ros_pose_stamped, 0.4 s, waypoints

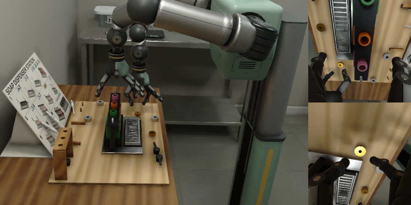R 407 -176 75, -1 5 -100, -96 -28 -1, 39, tips 0 -29 144, 23 100 131, 0 28 146, -23 103 129. L 497 -31 179, -1 -1 -100, 100 -4 -1, 126, tips 0 76 145, 23 -102 129, 0 -74 147, -23 -102 129. Base. Camera 455 1258 764, -8 -90 -43, -100 6 6
right_pose: {position: {x: 0.4067, y: -0.1759, z: 0.0754}, orientation: {x: -0.801, y: 0.598, z: 0.018, w: 0.019}}
right_gripper: {position: 0.0391}
right_thumb: {thumb_x: 0.0000, thumb_y: -0.0291, thumb_z: 0.1445}
right_index: {index_x: 0.0230, index_y: 0.1003, index_z: 0.1313}
right_middle: {middle_x: 0.0000, middle_y: 0.0276, middle_z: 0.1461}
right_ring: {ring_x: -0.0230, ring_y: 0.1025, ring_z: 0.1290}
left_pose: {position: {x: 0.4970, y: -0.0315, z: 0.1786}, orientation: {x: -0.720, y: -0.693, z: 0.007, w: 0.001}}
left_gripper: {position: 0.1261}
left_thumb: {thumb_x: 0.0000, thumb_y: 0.0757, thumb_z: 0.1452}
left_index: {index_x: 0.0230, index_y: -0.1023, index_z: 0.1294}
left_middle: {middle_x: 0.0000, middle_y: -0.0738, middle_z: 0.1467}
left_ring: {ring_x: -0.0230, ring_y: -0.1025, ring_z: 0.1293}
base: {forward: 0.0000, left: 0.0000, turn_left: 0.000}

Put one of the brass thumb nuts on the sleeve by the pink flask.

right_pose: {position: {x: 0.4057, y: -0.1746, z: 0.0756}, orientation: {x: -0.817, y: 0.577, z: -0.001, w: 0.002}}
right_gripper: {position: 0.0387}
right_thumb: {thumb_x: 0.0000, thumb_y: -0.0293, thumb_z: 0.1444}
right_index: {index_x: 0.0230, index_y: 0.1029, index_z: 0.1288}
right_middle: {middle_x: 0.0000, middle_y: 0.0277, middle_z: 0.1461}
right_ring: {ring_x: -0.0230, ring_y: 0.1021, ring_z: 0.1297}
left_pose: {position: {x: 0.4152, y: -0.0134, z: 0.1814}, orientation: {x: -0.835, y: -0.551, z: 0.005, w: 0.000}}
left_gripper: {position: 0.1030}
left_thumb: {thumb_x: 0.0000, thumb_y: 0.0609, thumb_z: 0.1447}
left_index: {index_x: 0.0230, index_y: -0.1026, index_z: 0.1292}
left_middle: {middle_x: 0.0000, middle_y: -0.0582, middle_z: 0.1460}
left_ring: {ring_x: -0.0230, ring_y: -0.1018, ring_z: 0.1299}
base: {forward: -0.0001, left: 0.0000, turn_left: 0.000}
